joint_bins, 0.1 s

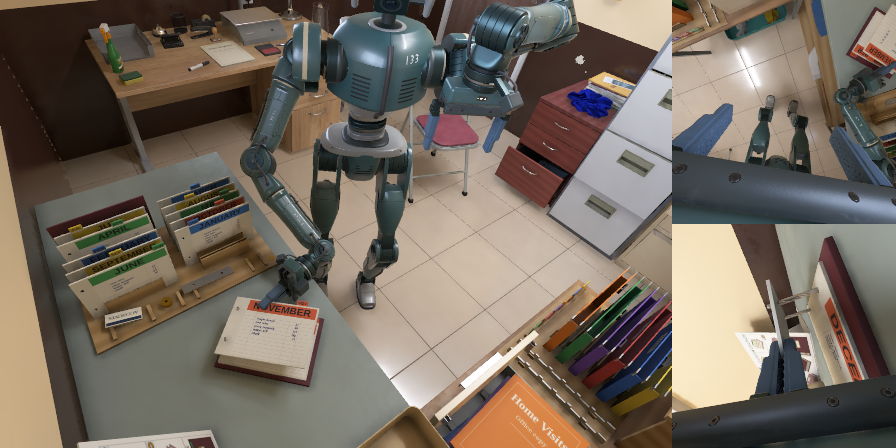R joints 44 24 -82 65 -31 -87 31, 602 -297 73, 73 -67 -9, -1 12 -99, 3. L joints 132 15 -112 68 -49 98 -133, 492 86 489, 0 0 -100, 0 -100 0, 110. Torso joints 468. Base. Camera 1090 -203 889, -68 8 -73, 4 100 8

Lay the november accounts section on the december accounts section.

127 127 128 126 128 129 129 0 128 128 128 128 128 128 128 255 128 128 128 128
